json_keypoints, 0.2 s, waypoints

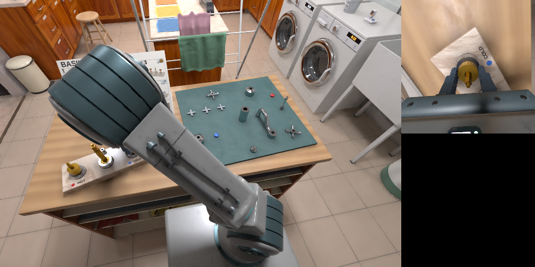R 425 331 75, 0 0 -100, -97 23 0, 38. Base. Camera -4 137 682, 58 -11 -80, -19 -98 0
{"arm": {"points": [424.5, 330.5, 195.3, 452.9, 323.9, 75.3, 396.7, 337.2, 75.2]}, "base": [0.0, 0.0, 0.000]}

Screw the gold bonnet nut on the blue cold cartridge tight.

{"arm": {"points": [424.0, 330.9, 195.3, 456.6, 319.6, 75.3, 391.7, 342.3, 75.2]}, "base": [0.0, 0.1, 0.000]}
